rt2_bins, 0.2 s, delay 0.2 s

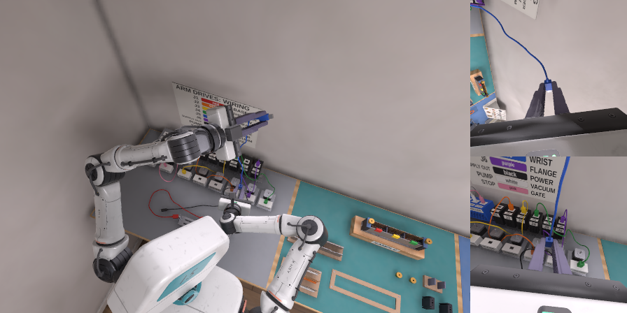R 524 -15 171, 82 11 -57, 13 -99 0, 17. L 518 -55 702, 82 -46 -34, 54 44 72, 17. Base. Camera 54 -135 1274, 48 16 -86, 35 -93 3

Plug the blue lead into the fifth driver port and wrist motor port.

0 142 131 129 127 130 125 255 135 158 112 161 137 125 255 128 128 128
